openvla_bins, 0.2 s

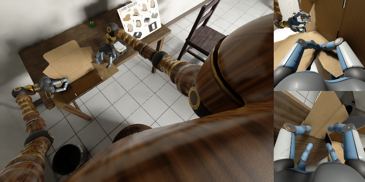R -275 -246 980, -39 64 66, -75 21 -63, 81, tips 0 -50 179, 52 0 179, -1 51 179, -52 0 179. L -543 -95 901, 74 -38 55, 24 92 32, 6, tips 0 13 169, 10 1 167, -3 -13 169, -11 -1 168. Base. Camera 1633, 0 -42 -91

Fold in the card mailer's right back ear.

130 133 128 143 123 107 118 128 128 128 128 128 128 128 128 128 128 128 128 128 128 128 128 128 128 0 128 128 128 128 128 128 128 128 128 128 128 128 128 128 128
